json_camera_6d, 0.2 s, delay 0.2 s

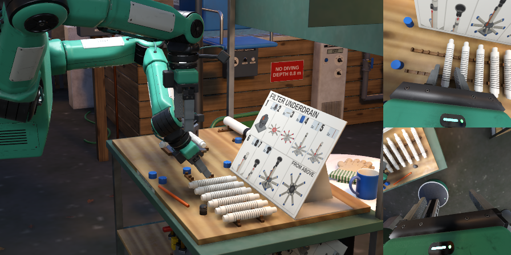R -18 -20 1294, 0 96 28, 20 27 -94, 110. L 38 135 1749, 53 72 44, 37 27 -89, 37. Base. Camera 698, -1 -96 -28
{"right": {"position": [-0.018, -0.020, 1.294], "rotation": [0.980, -0.060, 0.191, 0.200, 0.275, -0.940], "gripper": 0.110}, "left": {"position": [0.038, 0.135, 1.749], "rotation": [0.761, -0.638, 0.121, 0.368, 0.270, -0.890], "gripper": 0.037}, "base": [0.000, 0.000, 0.000]}

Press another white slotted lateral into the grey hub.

{"right": {"position": [-0.018, -0.020, 1.294], "rotation": [0.980, -0.060, 0.191, 0.200, 0.275, -0.940], "gripper": 0.110}, "left": {"position": [0.049, 0.150, 1.758], "rotation": [0.761, -0.638, 0.121, 0.368, 0.270, -0.890], "gripper": 0.037}, "base": [0.000, 0.000, 0.000]}
